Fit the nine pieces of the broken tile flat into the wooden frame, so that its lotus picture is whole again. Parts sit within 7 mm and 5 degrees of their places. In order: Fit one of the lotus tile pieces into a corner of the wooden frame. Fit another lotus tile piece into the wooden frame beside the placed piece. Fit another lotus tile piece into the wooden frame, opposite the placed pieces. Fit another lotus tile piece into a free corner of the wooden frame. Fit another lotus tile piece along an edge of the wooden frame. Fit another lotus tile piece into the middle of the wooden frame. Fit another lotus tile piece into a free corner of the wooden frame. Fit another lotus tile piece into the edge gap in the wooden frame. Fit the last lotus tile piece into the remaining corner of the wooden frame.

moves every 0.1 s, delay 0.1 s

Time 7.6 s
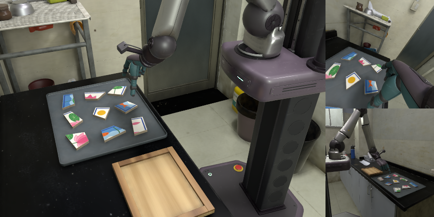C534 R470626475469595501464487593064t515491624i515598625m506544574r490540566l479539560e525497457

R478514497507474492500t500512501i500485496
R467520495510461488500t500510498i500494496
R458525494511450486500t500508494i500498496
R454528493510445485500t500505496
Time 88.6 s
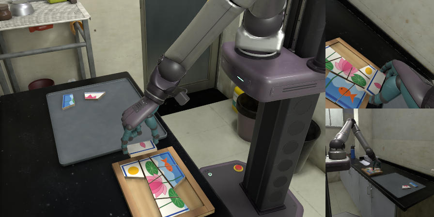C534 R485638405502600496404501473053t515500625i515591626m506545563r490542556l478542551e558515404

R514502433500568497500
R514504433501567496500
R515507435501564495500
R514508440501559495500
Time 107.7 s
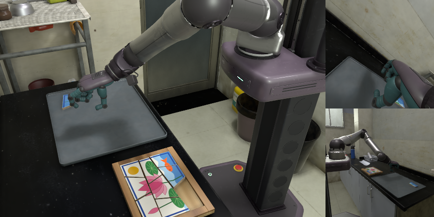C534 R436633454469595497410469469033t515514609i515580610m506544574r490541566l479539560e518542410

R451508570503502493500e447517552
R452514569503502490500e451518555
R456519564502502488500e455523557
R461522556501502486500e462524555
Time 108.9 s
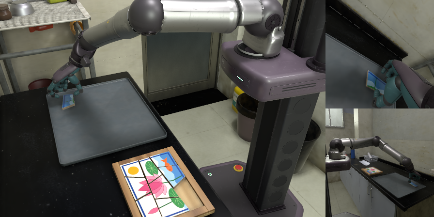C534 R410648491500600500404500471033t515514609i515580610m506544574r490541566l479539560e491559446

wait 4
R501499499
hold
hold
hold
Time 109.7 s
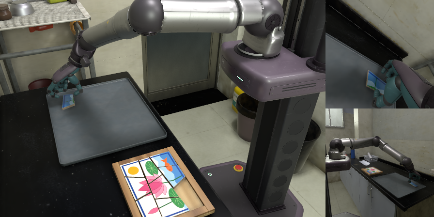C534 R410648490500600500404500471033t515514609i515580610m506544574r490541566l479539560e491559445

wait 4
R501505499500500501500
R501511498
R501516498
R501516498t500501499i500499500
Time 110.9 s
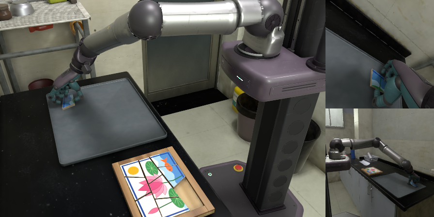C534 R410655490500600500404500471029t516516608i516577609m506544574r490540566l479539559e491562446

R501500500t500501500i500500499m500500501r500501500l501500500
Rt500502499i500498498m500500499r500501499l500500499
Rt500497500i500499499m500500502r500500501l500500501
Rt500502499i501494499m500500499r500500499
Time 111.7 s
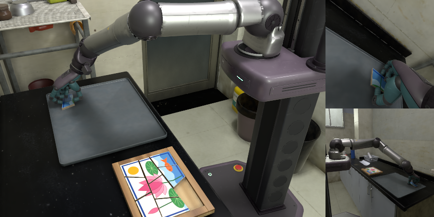C534 R410655490500600500404500471023t516520607i517573607m506544574r490540566l478539559e491562446

hold
Rm500500497r500500497
Rt500504499i501496499m500500497r500500497l500501498
Rm500500497
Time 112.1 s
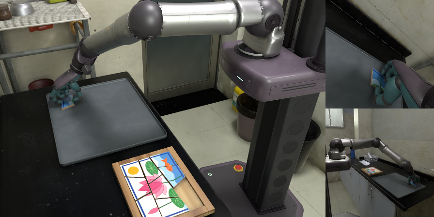C534 R410655490500600500404500471023t516520606i517573607m506544570r490540562l479540556e491562446

Ri501495499r500501498l500501498
Rt500505499m500500498
hold
Rt500506498i501493498m500500497r499501498l500501498
R501496500
R501492500
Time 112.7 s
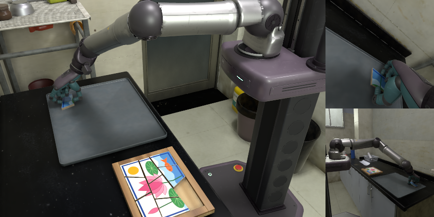C534 R410655490500600500404500471022t516521607i517573607m506544565r490542558l478541553e491562446

R501484500m500501498r500501498l500500498
R501478500
R503474499500498500500
R505473496500496500500
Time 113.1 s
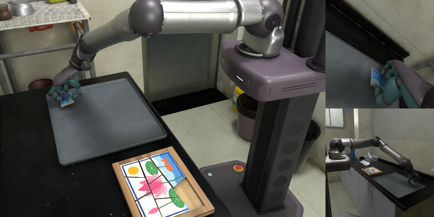C534 R410649489499600500404499471023t516521607i517573607m506545563r490543557l478541551e491558445

R511478490500491500500
R517483483500485500500
R526490473500477500500e506490488
R534494465500470500500e507491486
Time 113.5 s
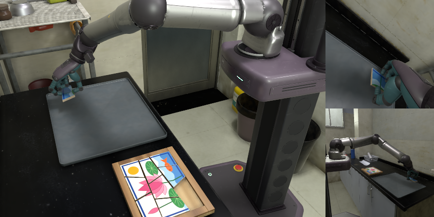C534 R416643483499600500412500453023t516521607i517573607m506545563r490543557l478541551e493553442

R543498456500462500500e508493483
R549499449500455500500e510493480
R555499444500450500500e512495476
R558499440500447500500
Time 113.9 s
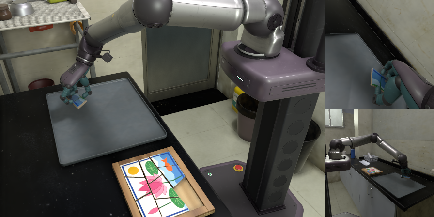C534 R430642469499600501439500421023t516521607i517573607m506545563r490543557l478541551e497550435

R560499438500446500500
R561499437500445499500
R562499437500445499500
R562500437500444499500
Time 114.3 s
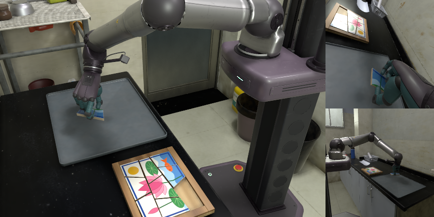C534 R449642448499600501496500400023t516521607i517573607m506545563r490543557l478541551e504548424

R562500437500444499500e535502456
R561500437500444499500e541503454
R562500437500444499500e547502454
R562500437500445500500e553501455
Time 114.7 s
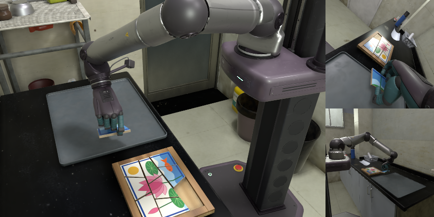C534 R471642425499600500562501422023t516521606i517573607m506545563r490543557l478541551e517548409

R562500437500445500500e558501457
R561499438500445500500e561501461
R560500439500445500500e564503465
R559501440501446500500
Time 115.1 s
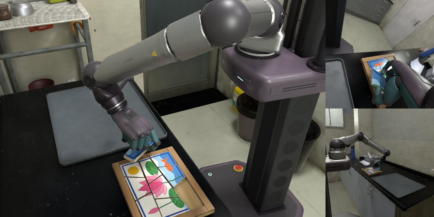C534 R489642406498600499594501466023t516521606i517573607m506545563r490543557l478541551e537548395

R556504443501450500500
R552505448501454500500
R544507455500461500500
R537507463500467500500
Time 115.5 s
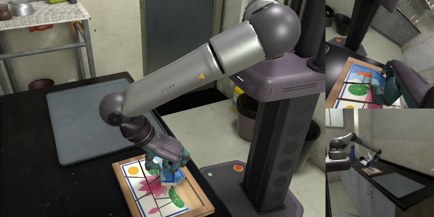C534 R506644388499600499598502520023t516521606i517573607m506545563r490543557l478541551e556550388

R527508473500475500500
R520507481500483500500
R512506489500490500500
R507503494
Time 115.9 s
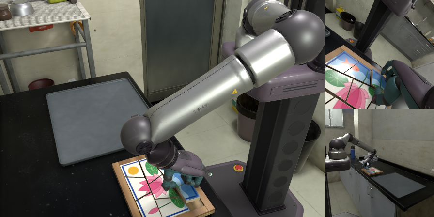C534 R513647380499600499590502543023t516521606i517573607m506545563r490543557l478541551e564552386

R503501498500497500500
R502500500
hold
hold
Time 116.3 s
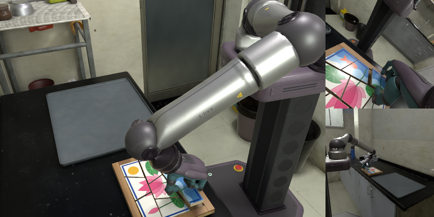C534 R514648379499600500589501545023t516521606i517573607m506545563r490543557l478541551e565552386

hold
hold
hold
R500499502
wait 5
R501502502500501500500
R501506503
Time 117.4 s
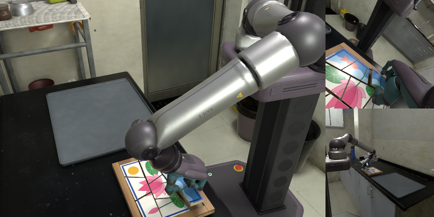C534 R514648380499600499589501545023t516521606i517573607m506545563r490543557l478541551e565552386

R501508503t499506499i501492497r500501499
R501507503500501501500
R501506502
R501505501
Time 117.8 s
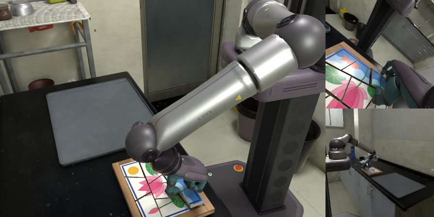C534 R514650380498600500590502544023t516520607i517572607m506545563r490543556l478541551e564554386

hold
R500502501t501505499i501495498
Rt500502500i500498500
Rt500499500i500501500
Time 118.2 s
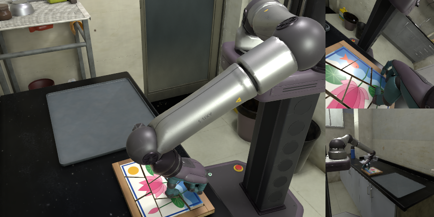C534 R514652380498600500590502544023t516520607i517572607m506545563r490543556l478541551e564555386

Rt498497500i500503500
Rt499496500i500504500
Rt500497500i499504500m500499504r500498503l500500502
Rm500500506r500499503l500499503
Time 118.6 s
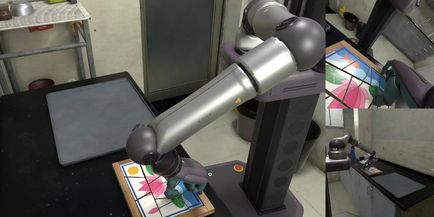C534 R514652380498600500590502544028t514517607i517575607m506545563r490543556l478541551e564555386

Rt501500499m500500506r500498507l501498506
Rm500500506r500499504
R501498501m500499505l500500503
R501496501r500500502l500500502
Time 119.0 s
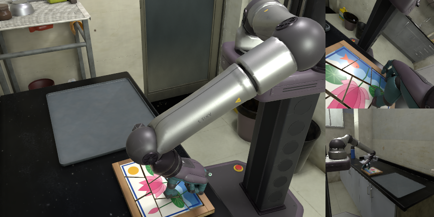C534 R514652380498600500590502544028t516517607i516577607m506544572r490541562l479539557e564555386

Rm500500502l500500502
Rr500500502l501499502
Rr500500502
hold
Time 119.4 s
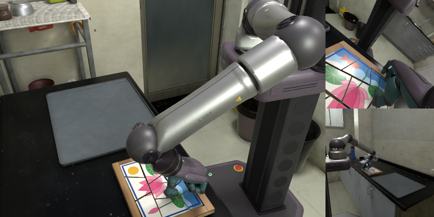C534 R514651380498600500590502544028t516517607i516577607m506544574r490541565l479539559e564554386

Rr500499501
Rr500499501
R500496501
R501490501
R501479501t500494508i499510513
R501467502t500487516i499522519e509482503
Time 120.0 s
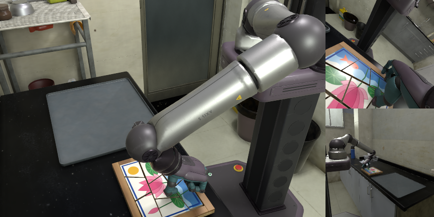C534 R514648380498600500590502544030t516516608i516579611m506544574r490540566l479539559e565552386

R503456505499500501500t497475515i499524514e513476504
R507448510497500502500t498478508i501514503
R512445518494500503500t502485502i501507498
R517446526491500505500t501495500
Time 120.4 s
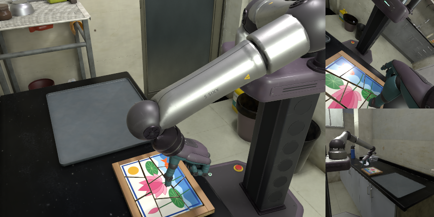C534 R516633382496600497590505544068t514490623i515603624m506544574r490540566l479539559e571542388

R520452531489500506500t501498500
R521460533489500507500
R521472533489500507500
R520484532490499506500t500499500
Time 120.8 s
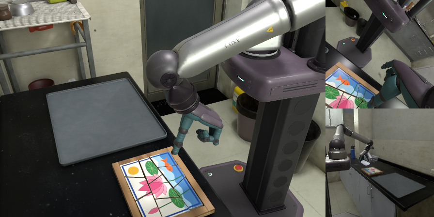C534 R522619392489598484589517542071t515488623i515606623m506544574r490540566l479539559e583525396

R518493527491499505500
R513498520494500504500e517488511
R508499511
R503500506499500501500
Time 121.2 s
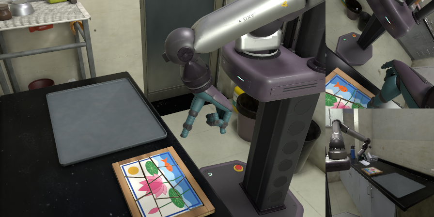C534 R526617399484596476588525541072t515488623i515606623m506544574r490540566l479539559e589519401

hold
hold
hold
hold
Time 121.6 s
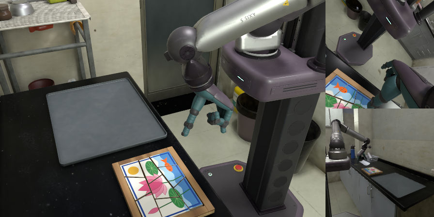C534 R527617399484596475588526541072t515488623i515606623m506544574r490540566l479539559e590519401

hold
hold
hold
hold
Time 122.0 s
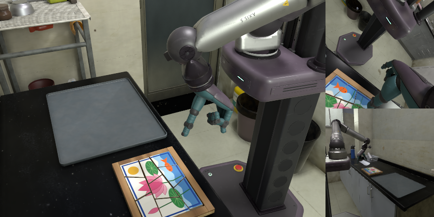C534 R527617399484596476588525541072t515488623i515606623m506544574r490540566l479539559e590519401

hold
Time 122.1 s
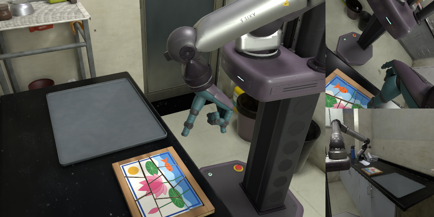C534 R527617399484596476588525541072t515488623i515606623m506544574r490540566l479539559e590519401

hold
hold
hold
hold
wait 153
done
